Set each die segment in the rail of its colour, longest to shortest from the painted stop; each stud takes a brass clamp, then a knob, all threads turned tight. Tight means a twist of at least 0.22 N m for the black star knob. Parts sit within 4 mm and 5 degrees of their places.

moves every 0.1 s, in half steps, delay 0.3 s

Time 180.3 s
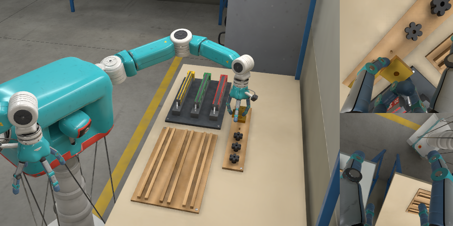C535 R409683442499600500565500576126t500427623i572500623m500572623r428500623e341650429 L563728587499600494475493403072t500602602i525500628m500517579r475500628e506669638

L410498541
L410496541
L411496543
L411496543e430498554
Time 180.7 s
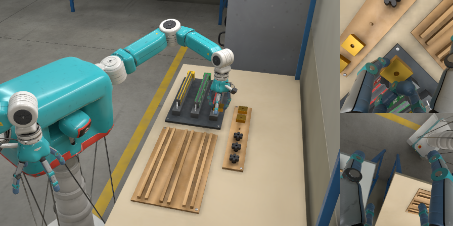C535 R409683442499600500565500576126t500427623i572500623m500572623r428500623e341650429 L544727597499600493475493403072t500602602i525500628m500517579r475500628e493666655

L413496542501500502500
L413496539
L418498538
L432502531
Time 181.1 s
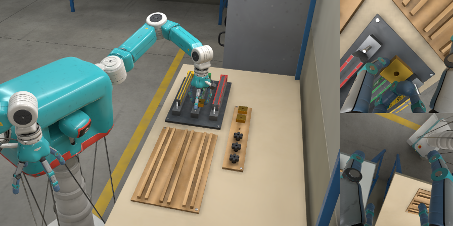C535 R409683442499600500565500576126t500427623i572500623m500572623r428500623e341650429 L524727606499600493475493403072t500602602i525500628m500517579r475500628e477665667

L447504525
L468510516
L484514508
L493508504
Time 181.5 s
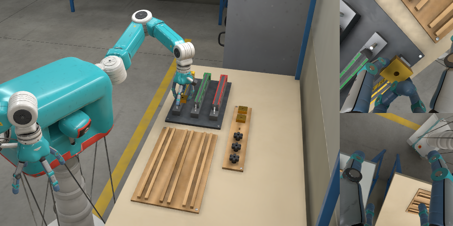C535 R409682442499600500565500576126t500427623i572500623m500572623r428500623e341650429 L508728613499600493475493403072t500602602i525500628m500517579r475500628e462664674

L498500501
hold
hold
hold
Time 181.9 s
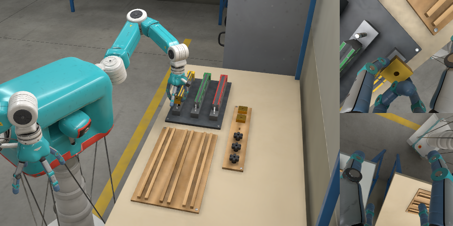C535 R409682442499600500565500576126t500427623i572500623m500572623r428500623e341650429 L504730615498600493475493403072t500602602i525500628m500517579r475500628e460664674

hold
hold
L501498502
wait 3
L498496501500498500500
L500496500
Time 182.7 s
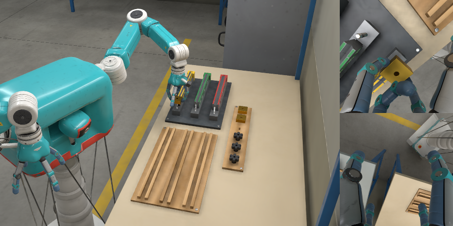C535 R409682442499600500565500576126t500427623i572500623m500572623r428500623e341650429 L505730615498600493475493403072t500602602i525500628m500517579r475500628e461664674

L500498500500498500500
L500502500
L498506501
L498508501
L498508501
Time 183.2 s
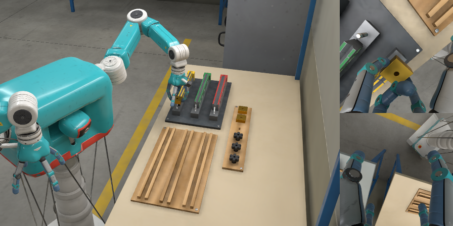C535 R409682442499600500565500576126t500427623i572500623m500572623r428500623e341650429 L505731615498600493476493403072t500602602i525500628m500517579r475500628e461664674

L500508500
L500508500
L498506501
L498506501
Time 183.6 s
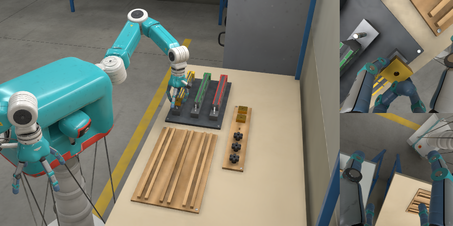C535 R409682442499600500565500576126t500427623i572500623m500572623r428500623e341650429 L505733615498600493476493403072t500602602i525500628m500517579r475500628e462664674

L498508501e503506501
L498508501
L500508500
L500508500
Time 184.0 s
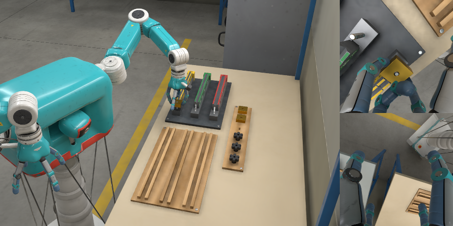C535 R409682442499600500565500576126t500427623i572500623m500572623r428500623e341650429 L505736615498600493476493403072t500602602i525500628m500517579r475500628e462664674

L500508500
L498508501
L498506501
L500504500
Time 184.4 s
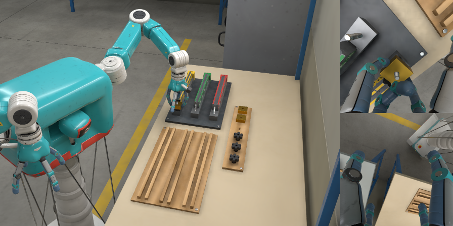C535 R409682442499600500565500576126t500427623i572500623m500572623r428500623e341650429 L505738615498600493476493403072t500602602i525500628m500517579r475500628e463664673

L500502500
hold
L498496501
hold
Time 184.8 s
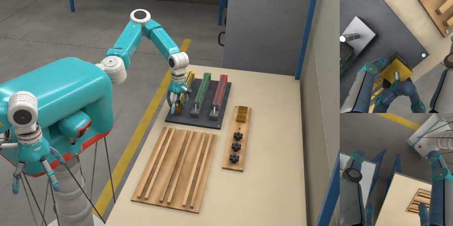C535 R409682442499600500565500576126t500427623i572500623m500572623r428500623e341650429 L505740615498600493476493403072t500602602i524500628m500517579r475500628e464664673

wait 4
Li509500500r491500500
Li507500499r493500499
Li507500499r493500499
L500498500i507500498r493500498
Li507500498r493500498
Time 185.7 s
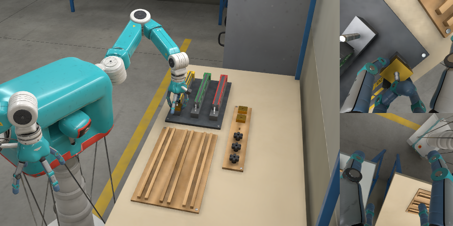C535 R409682442499600500565500576126t500427623i572500623m500572623r428500623e341650429 L505740615498600493476493403072t500602602i527500628m500517579r472500628e463664673

Li507500498r493500498
Li506500498r495500498
Li504500498r497500498
hold
